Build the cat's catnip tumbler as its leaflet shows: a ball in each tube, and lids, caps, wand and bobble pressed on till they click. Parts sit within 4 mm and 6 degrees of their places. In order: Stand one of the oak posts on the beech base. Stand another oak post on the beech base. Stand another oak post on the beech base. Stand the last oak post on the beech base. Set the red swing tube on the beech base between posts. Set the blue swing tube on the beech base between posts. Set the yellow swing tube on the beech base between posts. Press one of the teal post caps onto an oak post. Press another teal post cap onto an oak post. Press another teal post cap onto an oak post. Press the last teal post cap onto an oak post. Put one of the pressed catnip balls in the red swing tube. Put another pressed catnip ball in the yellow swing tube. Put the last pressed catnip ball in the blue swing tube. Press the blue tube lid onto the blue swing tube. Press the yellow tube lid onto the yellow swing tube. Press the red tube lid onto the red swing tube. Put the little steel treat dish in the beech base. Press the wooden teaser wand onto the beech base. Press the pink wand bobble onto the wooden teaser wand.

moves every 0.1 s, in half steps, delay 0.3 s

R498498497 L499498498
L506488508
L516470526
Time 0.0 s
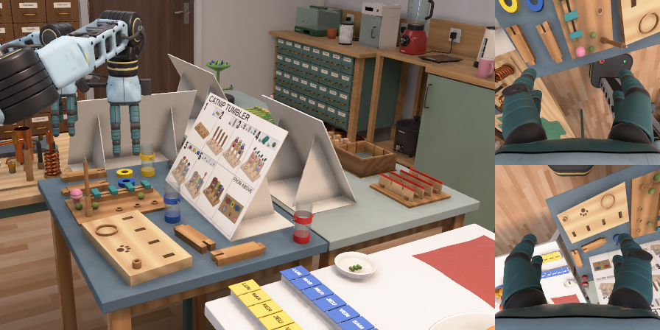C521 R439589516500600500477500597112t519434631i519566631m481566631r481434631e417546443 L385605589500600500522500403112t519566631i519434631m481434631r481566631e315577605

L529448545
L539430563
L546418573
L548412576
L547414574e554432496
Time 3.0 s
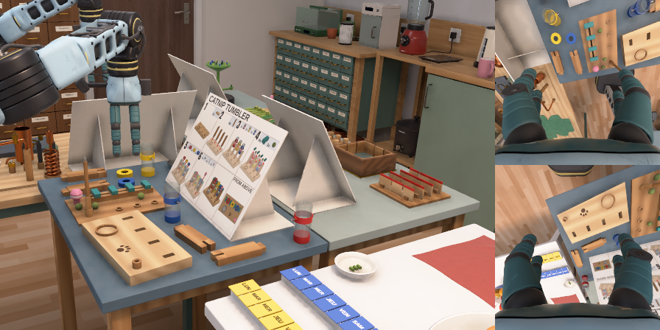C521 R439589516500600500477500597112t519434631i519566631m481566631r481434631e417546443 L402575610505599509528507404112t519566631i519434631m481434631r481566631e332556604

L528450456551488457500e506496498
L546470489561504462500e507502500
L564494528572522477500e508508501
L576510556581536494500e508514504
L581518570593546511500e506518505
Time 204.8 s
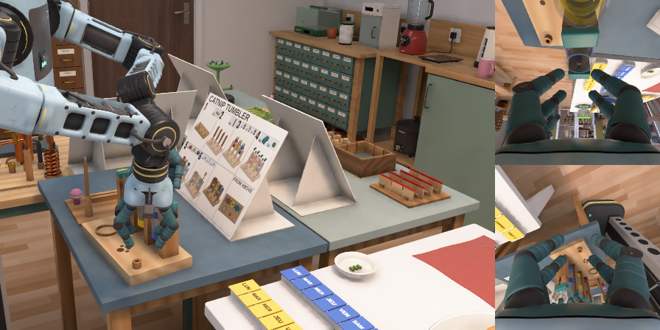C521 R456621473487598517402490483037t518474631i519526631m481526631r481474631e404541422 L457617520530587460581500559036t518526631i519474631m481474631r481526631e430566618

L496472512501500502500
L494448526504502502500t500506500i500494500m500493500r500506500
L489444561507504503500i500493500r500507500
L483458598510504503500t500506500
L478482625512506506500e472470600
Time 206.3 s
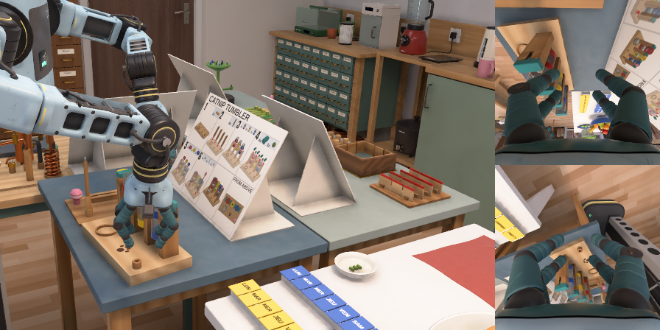C521 R456621473487598517402490483037t518474631i519526631m481526631r481474631e404541422 L445618570518595476587496550050t518533631i519468631m481468631r481532631e412556654

L436560621518510512500
L432562619518508512500
L430564615518508512500
L427564612517508510500
L427566608514508510500
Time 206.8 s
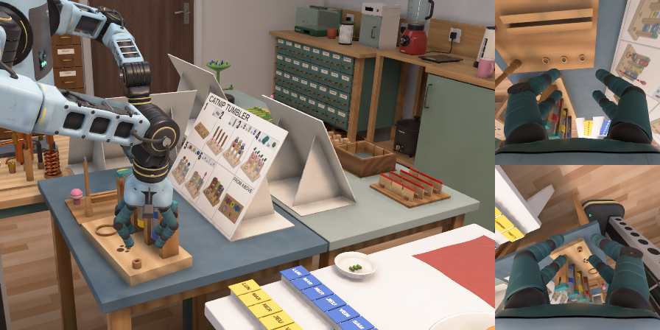C521 R456621473487598517402490483037t518474631i519526631m481526631r481474631e404541422 L433630596510599487590497543050t518533631i519468631m481468631r481532631e394553666

L428564599513508508500
L433562589512506506500
L448554568509504506500
L463542548
L480526527504502502500
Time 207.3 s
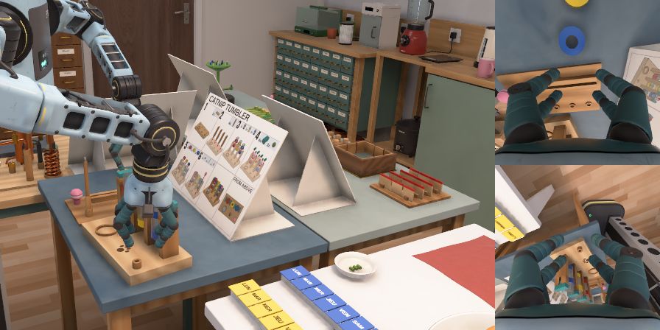C521 R456621473487598517402490483037t518474631i519526631m481526631r481474631e404541422 L419644619502600496593499538050t518533631i519467631m481468631r481532631e377550672

L489512512
hold
hold
hold
hold
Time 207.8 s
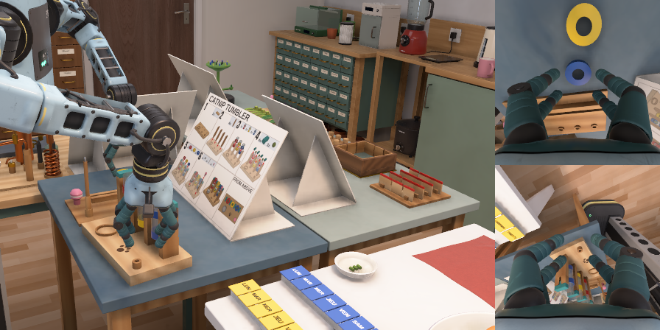C521 R456621473487598517402490483037t518474631i519526631m481526631r481474631e404541422 L413651627500600500593500536050t518533631i519467631m481468631r481532631e372550672

hold
hold
hold
L500500497
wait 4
L500522503
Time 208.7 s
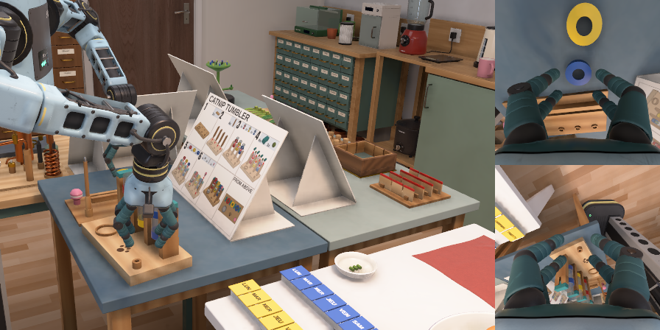C521 R456621473487598517402490483037t518474631i519526631m481526631r481474631e404541422 L413651627500600500593500536050t518533631i519467631m481468631r481532631e372550672

L501542504e525516494
L501550504e533520491
L501544502
L498528501
hold
hold
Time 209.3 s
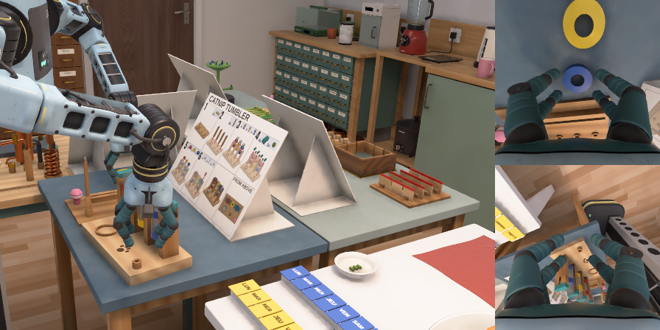C521 R456621473488598517402490483037t518474631i519526631m481526631r481474631e404541422 L413657627500600500593500536050t518533631i519467631m481468631r481532631e375552672

Lt500494500i500506500m500506500r500494500
L499500498t500488500i500512500m500512500r500488500
Lt500488500i500512500r500488500
Lt500489500i500511500m500511500r500489500
Lt500492497i500513496m500512496r500488496
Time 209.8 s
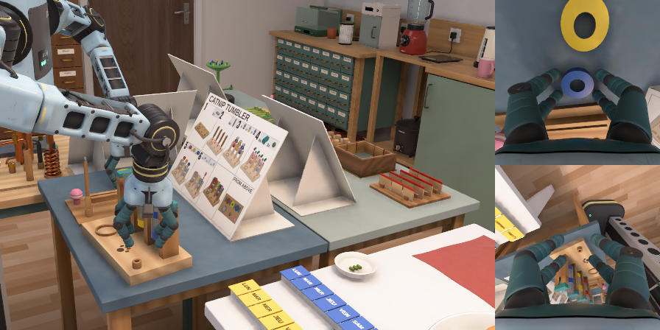C521 R456621473488598517402490483037t518474631i519526631m481526631r481474631e404540422 L413660627500600500593500536045t518531631i519470631m481470631r481530631e377553671

Lt500480491i500532485m500530486r500471486
Lt500470484i500546471m500544472r500457473
Lt500470484i500545470m500543472r500457472
Lt499474487i500542473m500539476r500461476
Lt498480492i500535482m500530485r500470485
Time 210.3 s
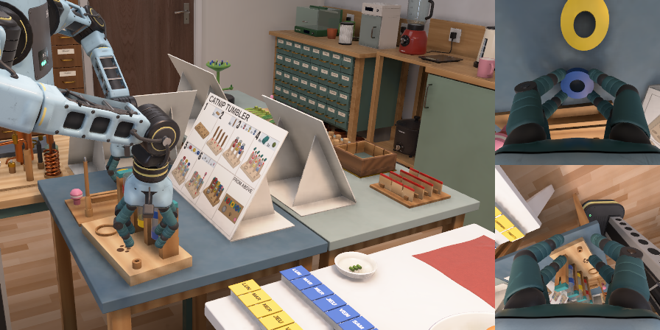C521 R456621473487598517402490483037t518474631i519526631m481526631r481474631e404540422 L413660627500600500593500536029t519522630i519477631m481478630r481522630e377554671

L500494500t498481492i500533483m500528486r500471486
L504468495500498500500i500534482
L510438486t498480492
L525414466500496500500
L540402442500494500500t498477490i501538478m501532483r501467482
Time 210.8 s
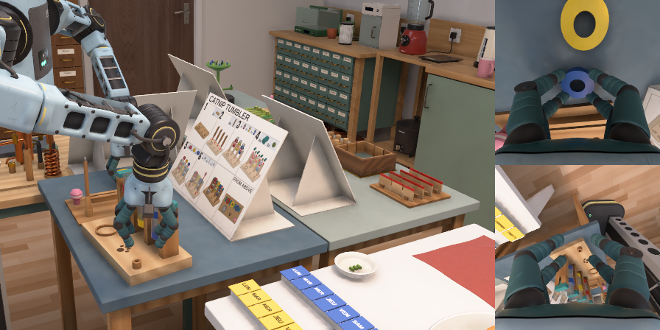C521 R456621473487598517402490483037t518474631i519526631m481526631r481474631e404540422 L414659627500600500593500536029t521522630i519477631m481480630r481521630e377553671

L554404420501494502500t498474488i501542474m501536479r501463478
L564412406501492502500t498471486i501545470m501540475r501459474
L569422396500492500500i501545470m501539475r501459474e605516468
L568428388500492500500i501544471m501539475r501460474e618514456
L566434385500492500500i501544471m501539475r501460474e623510445
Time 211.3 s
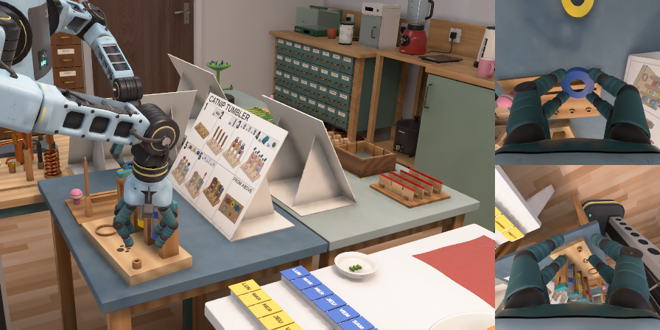C521 R456621473488598517402490483037t518474631i519526631m481526631r481474631e405540422 L421642617500600500592500540029t520522630i519477631m481480629r481520630e379551671

L564438382500490500500
L560444377500490500500
L558448374499490498500t498474488i501542474m501537479r501462478
L553452370497490500500i501543473m501537478r501461477
L549456368497490500500t497472487i501544471m501539476r501460475
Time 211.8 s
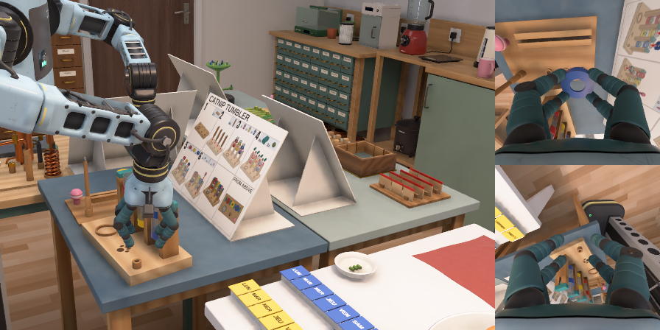C521 R456621473487598517402490483037t518474631i519526631m481526631r481474631e404541422 L435628594500600501589500545028t521521630i519477631m481480629r481520630e402554662

L543460367499490498500t497475489i501541475m501536480r501463479
L539462365499490498500t498478491i502538479m502532484r502467483e574498379
L536466363499490498500t498474489i502541475m502536480r502463479e564494372
L532472361499492498500t498472486i501545469m502540475r502460474
L526478360499492498500i501545469m502540475r502460474
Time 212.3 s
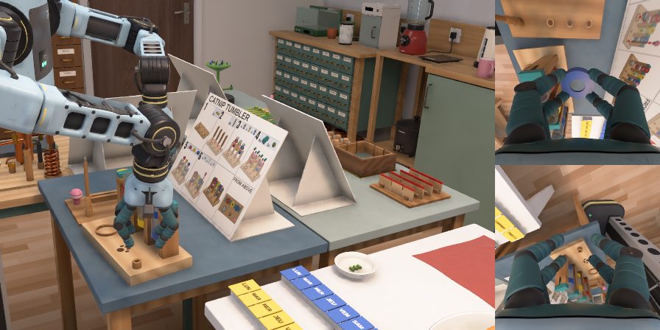C521 R456621473487598517402490483037t518474631i519526631m481526631r481474631e404541422 L446619567499600501586500552029t520522630i519477631m481480630r481520630e423556642

L523486359498492497500i502545470m502540475r502460474
L518498365498492497500i502544470m502539475r502460474
L514510380i502544470m502539475r502460474
L509524415498496497500i502545470m502539475r502460474
L504532451i502545470m502540475r502460474
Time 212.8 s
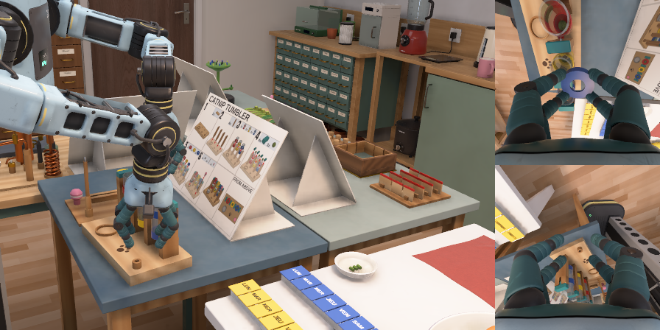C521 R456621473487598517402490483037t518474631i519526631m481526631r481474631e404540422 L453614537499600501582500557028t520522629i519477631m481480630r481520630e434555614

L501528480i502545470m502539475r502460474
Lt498472487i502545470m502539475r502460475
Lt498474488i502542473m502537478r502462477
L500502503t498480492i502535481m502530485r502470485
Lt498481493i502534482m503528487r503471486
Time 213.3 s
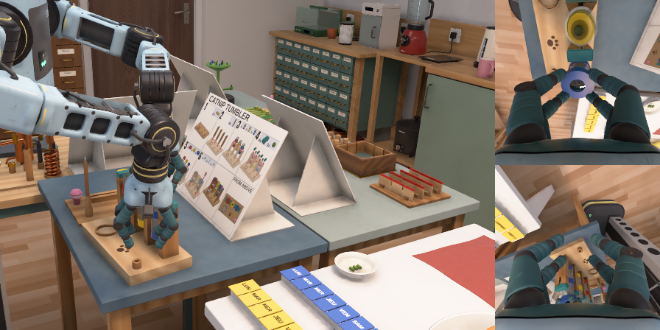C521 R456621473487598517402490483037t518474631i519526631m481526631r481474631e404540422 L455619523500600501581500559028t520522629i519477631m481480630r481520630e434557596

Li503535482m503528487r503471486
Li503535482m503528487r503471486
Li503535482m503528487r503471486
Li503535482m503528487r503471486
Li503535482m503528487r503471486
Li503535482m503528487r503471486
Li503535482m503528487r503471486
Li503535481m503528486r503471486
Li503535481m503528486r503471486
Li503535481m503528486r503471486
Li503535481m503528486r503471486
L495498503i503535482m503528487r503471486
Li503535481m503528487r503471486
Li503535481m503528486r503471486
Li503535481m504528486r504471486
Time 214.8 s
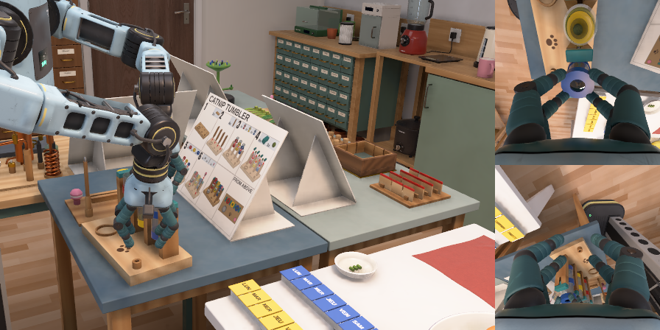C521 R456621473487598517402490483037t518474631i519526631m481526631r481474631e404540422 L455619523500600500581500559029t520522630i519477631m481480630r481521630e434557596

Li503535481m504528487r504471486
Li503535481m504528487r504471486
Li504535481m504528487r504471486
L500500503498500501500i504535481m504528487r504471486
L501504504i504535481m504528487r504471486
L501510504i504535481m504528487r504471486
L501516504t497481493i504535481m504528487r504471486
L500518503i504535481m504528487r504471486
L498516501i504535481m504528487r504471486
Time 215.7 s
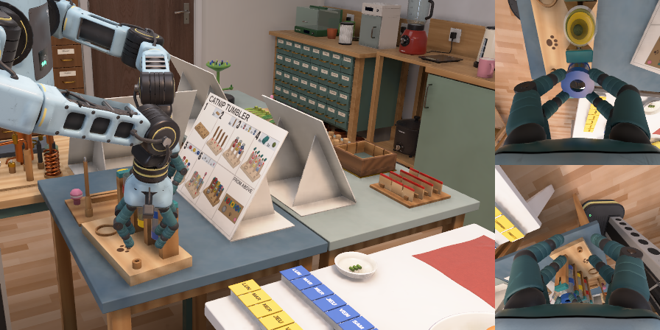C521 R456621473487598517402490483037t518474631i519526631m481526631r481474631e404540422 L455619523500600500581500559029t520522630i519477631m481480630r481521630e434557597

L497514502t498480493i504535481m504528486r504471486
L497514502i504535481m504528486r504471486
L497514502i504535481m504528486r504471486
L498516501t498478492i504537479m504530485r504469484
L500518503t498475490i504540475m504534481r504464480
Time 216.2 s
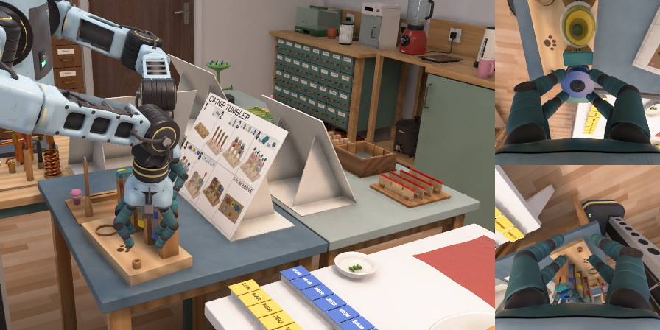C521 R456621473487598517402490483037t518474631i519526631m481526631r481474631e404540422 L455623523500600500581501559029t519523630i519477631m481480630r481521630e433559596

Lt498473488i503543471m504538477r504461476
Lt498471486i503544469m504540475r504459474
Lt499470485i500543472m500540474
Li500543473
hold
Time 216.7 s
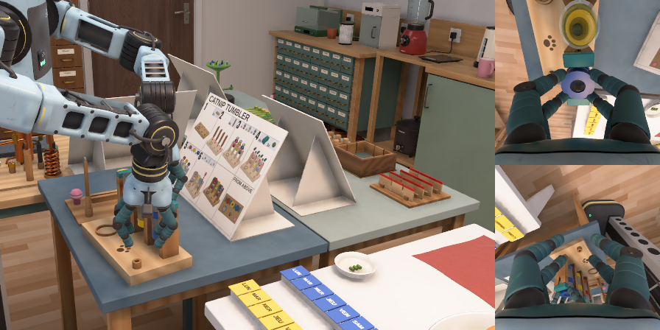C521 R456621473488598517402491483037t518474631i519526631m481526631r481474631e405540422 L455624523500600499581500559029t519523630i519478630m481480629r481521630e433559596

hold
hold
L500506503
L500500503
L500494503
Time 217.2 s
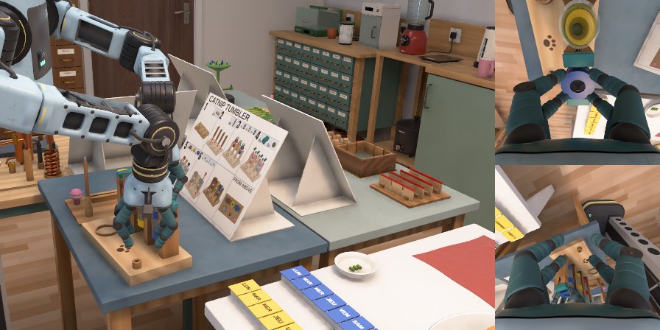C521 R456621473488598517402491483037t518474631i519526631m481526631r481474631e405540422 L455624523500600499581500559028t520522629i519477630m481480629r481520630e433559596

L498488504
L497488502
L497490502t498473488i500541476m500537478r500462477
R497498502 Lt498479492i500534483m500530485r500469485
Lt498480492i500533484m500529486r500471485
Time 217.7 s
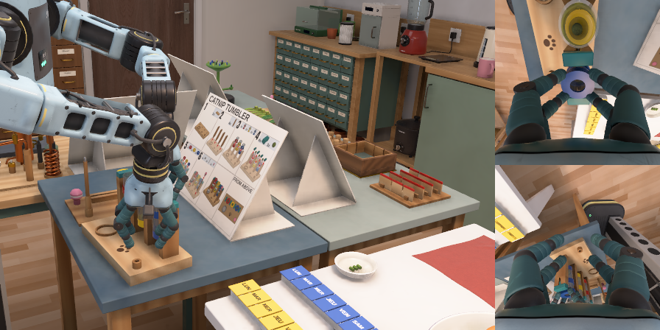C521 R456621473487598517402490483037t518474631i519526631m481526631r481474631e405541422 L455624523500600499581501559029t520522629i519477630m481480629r481520630e433559596

Lr500470486
hold
hold
hold
L497504502
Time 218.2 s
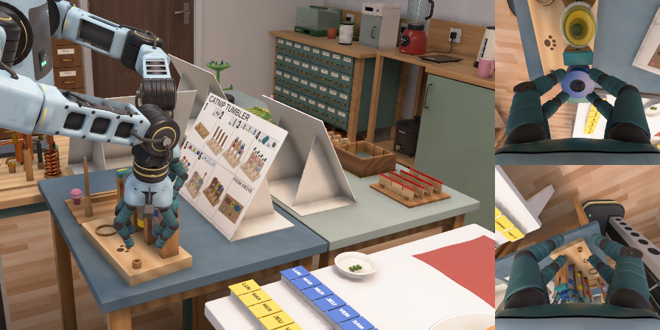C521 R456621473487598517402490483037t518474631i519526631m481526631r481474631e404540422 L455623523500600500581500559029t520522630i519477630m481480629r481521630e433559597

L497510502t499484495i500526490m500523491r500477490
L497510502t500495499i500509498m500508498r500492498
Lt500501500i500499500m500499500r500501500
Lt500503500i500497500m500497500r500503500
Lt499505500i500496500m500496500r500505500
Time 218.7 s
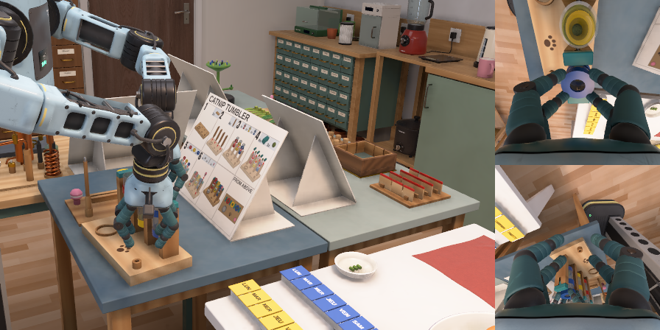C521 R456621473487598517402490483037t518474631i519526631m481526631r481474631e404540422 L455623523500600500581500559029t520522630i519477631m481480630r481521630e433559596

Lt499510501i500492500m500489501r500511501
Lt499511501i500491500m500488501r500512501
Lt499506501i500494500m500491501r500508501
Lt499501500i500498500m500496500r500503500
hold
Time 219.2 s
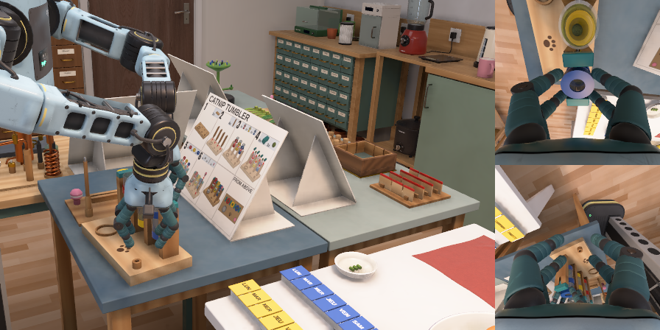C521 R456621473487598517402490483037t518474631i519526631m481526631r481474631e405540422 L455624523500600500581500559041t520528630i519472631m481474630r481526630e433559596

L498494501
L499472506
L496448515500502500500
L492438545500504500500
L485442576500508500500t500499500i500502500m500501500r500499500
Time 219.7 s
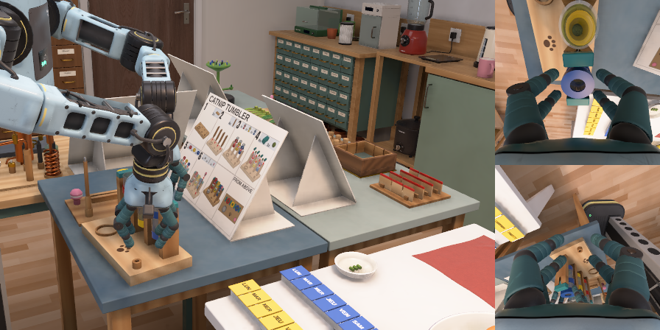C521 R456621473487598517402490483037t518474631i519526631m481526631r481474631e404540422 L455624523500600500581500559051t519534631i519466631m481466631r481533631e433559596

L480460607500510500500i500501500
L476480627500512500500
L473500636501514502500
L470512638501514502500
L466522636501516502500
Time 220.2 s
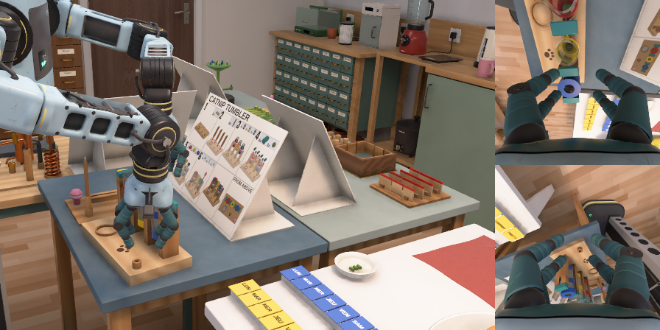C521 R456621473487598517402490483037t518474631i519526631m481526631r481474631e404540422 L454614533500600499583500556050t519533631i519467631m481466631r481533631e435555608

L463526636501516502500
L459532634501516502500
L458534632502518503500
L454538630503518500500
L452540629503518500500
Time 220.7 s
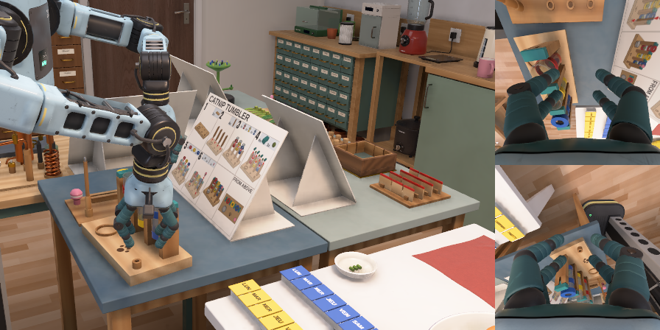C521 R456621473487598517402490483037t518474631i519526631m481526631r481474631e404540422 L448616561501600499588500547050t519533631i519467631m481467631r481533631e427555635

L449540626501518502500
L446542626501518502500
L444544622501516502500
L443546621503516500500
L439546619503516500500
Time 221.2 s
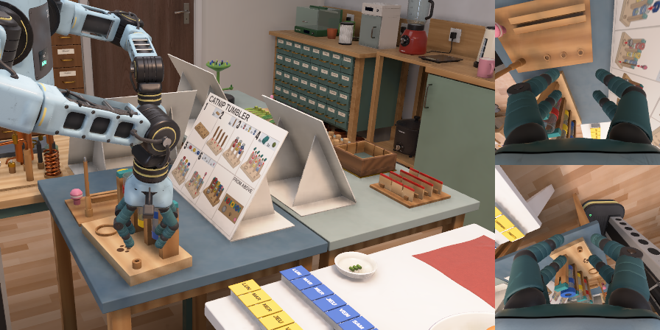C521 R456621473487598517402490483037t518474631i519526631m481526631r481474631e404540422 L439624590500600499594500535050t519533631i519467631m481467631r481533631e410554657

L437548615503516500500
L434550615503516500500
L432550612500516500500
L431552610500514500500
L431552607502512499500
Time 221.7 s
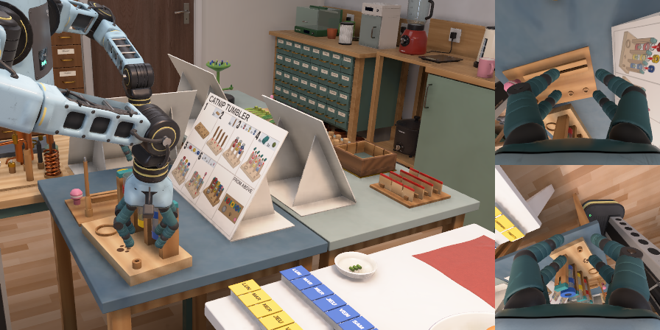C521 R456621473487598517402490483037t518474631i519526631m481526631r481474631e404540422 L427634615500600500597500523050t519533631i519467631m481467631r481533631e385550670

L435552599502512499500
L440550589502510499500
L452544568
L466534546501504502500
L481522525
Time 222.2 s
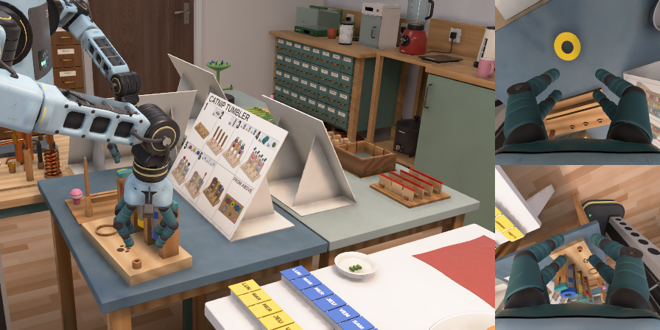C521 R456621473487598517402490483037t518474631i519526631m481526631r481474631e405540422 L413645637500600499599500514050t519533631i519467631m481467631r481533631e365544673

hold
hold
hold
hold
hold
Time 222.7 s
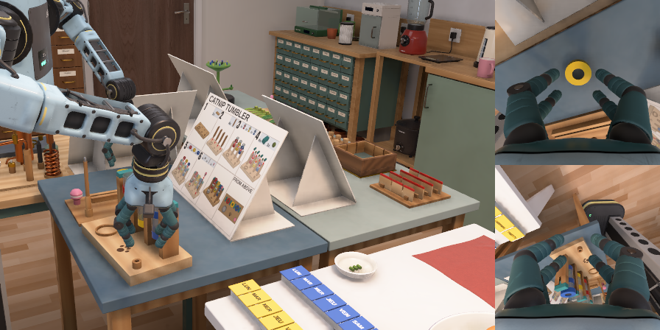C521 R456621473487598517402490483037t518474631i519526631m481526631r481474631e405540422 L408651644499600500599501511050t519533631i519467631m481467631r481533631e361543673

hold
hold
hold
L500500497
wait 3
L500522503500502497500
L500542503
L500550503
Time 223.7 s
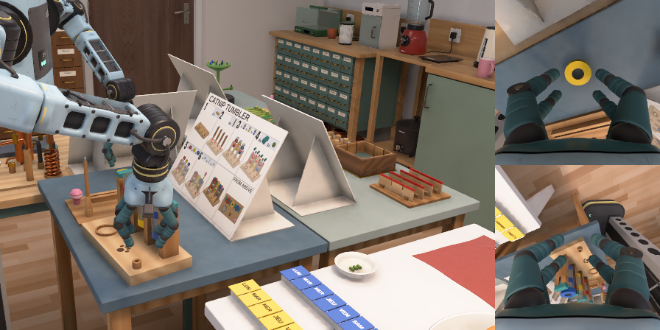C521 R456621473487598517402490483037t518474631i519526631m481526631r481474631e405540422 L408651644499600500599501511050t519533631i519467631m481467631r481533631e361543673

L498544501
L498528501
hold
hold
Lt500494500i500506500m500506500r500494500
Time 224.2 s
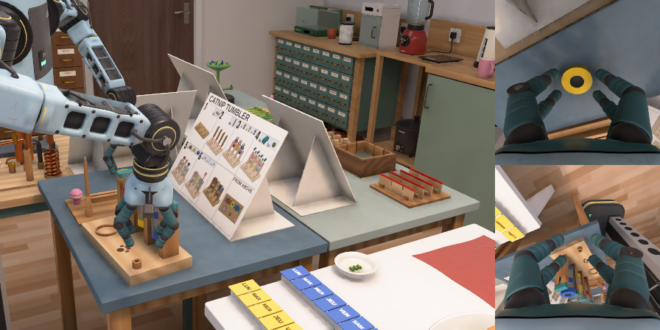C521 R456621473487598517402490483037t518474631i519526631m481526631r481474631e405540422 L408657645500600500599500510050t519533631i519467631m481467631r481533631e365546673

Lt500488500i500512500m500512500r500488500
Lt500488500i500512500m500512500r500488500
Lt500489500i500512500m500512500r500488500
Lt500496498i500509497m500509497r500491497
Lt500484493i500528488m500527488r500473488
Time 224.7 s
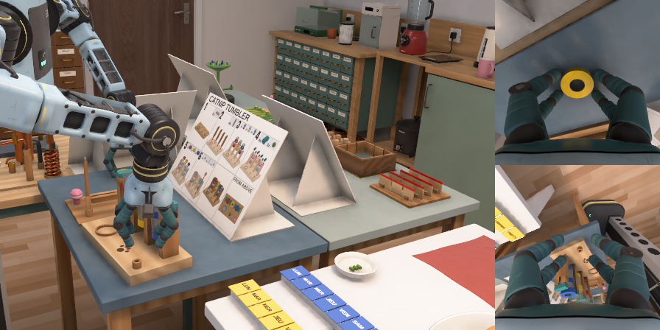C521 R456621473488598517402490483037t518474631i519526631m481526631r481474631e405540422 L408660645500600500599499510041t519528631i519471631m481471631r481529631e366547673

Lt500473486i500543474m500542475r500458475
Lt499470484i500544471m500544472r500456471
Lt499472486m500542473r500457472
Li500543472
L499494498
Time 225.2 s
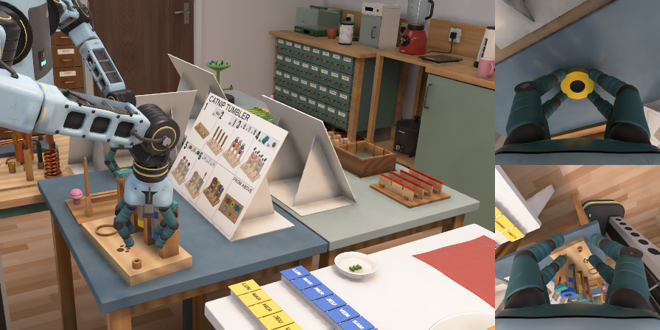C521 R456621473487598517402490483037t518474631i519526631m481526631r481474631e405540422 L408660645501600500599499510028t519522630i519477631m481477630r481523631e366547673

L503468493500498500500
L508436484500496500500
L522412462500492500500
L538402439500488500500
L551404416500486500500
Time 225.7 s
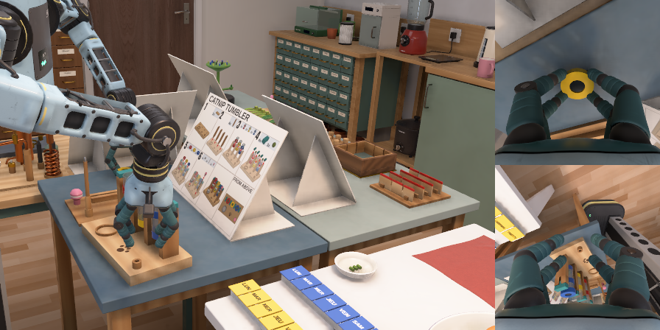C521 R456621473487598517402490483037t518474631i519526631m481526631r481474631e405540422 L409657644501600500599499511027t520520629i519478631m481478630r481522630e366547673

L559412403500484500500
L562422390498484501500e584518497
L563430385498482501500
L560436380500482500500
L556440378501480502500
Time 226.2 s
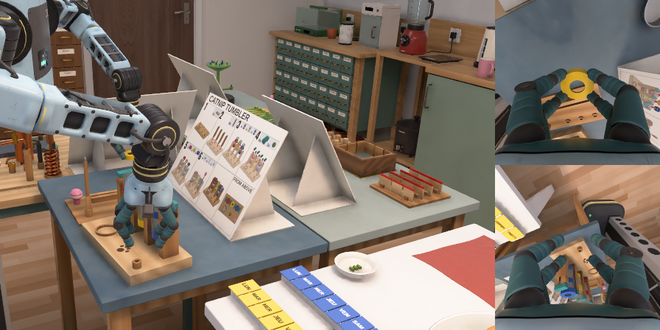C521 R456621473487598517402490483037t518474631i519526631m481526631r481474631e405540422 L418638630501600500598499520027t520520629i519478631m481478630r481522630e366545673

L552444373500480500500
L550448370498480501500
L546452367498480501500
L544456364497480500500e627516416
L537460362499480498500e620512403
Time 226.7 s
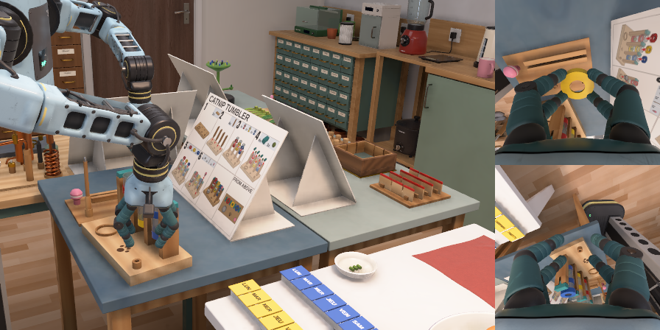C521 R456621473487598517402490483037t518474631i519526631m481526631r481474631e405541422 L431626605500600501594499533027t520520629i519478631m481478630r481522630e390550669

L533464359499480498500
L528468358499482498500
L524472356497482500500
L518478355497484500500
L514484356497484500500
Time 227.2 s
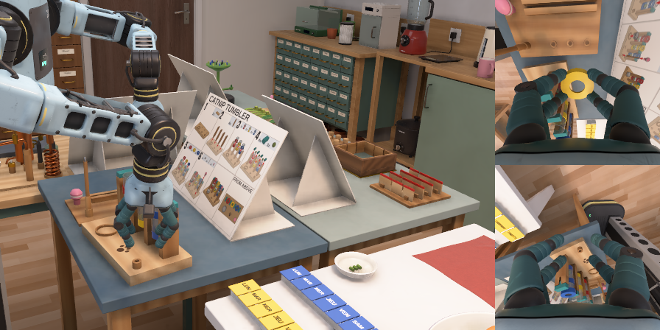C521 R456621473487598517402490483037t518474631i519526631m481526631r481474631e404540422 L440617576500600501588500547027t520520629i519478631m481478630r481522630e417553651

L511496363499486498500
L507510378499488498500
L503526414
L502534450497494500500t498473487i501544471m501542473r501457472
L501528480
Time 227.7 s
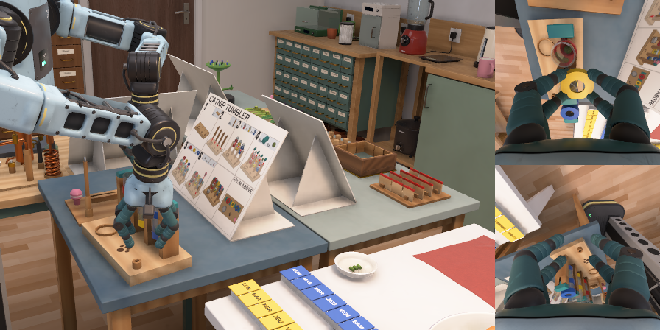C521 R456621473487598517402490483037t518474631i519526631m481526631r481474631e404540422 L444614546499600501582500557027t520520629i519478631m481478630r481522630e432556624

L499516496i501544471m501542473r501457472
Li501544471m501543473r501458472
Li501544471m501543473r501458472
Li501544471m501543473r501458472
Li501544471m501542473r501458472
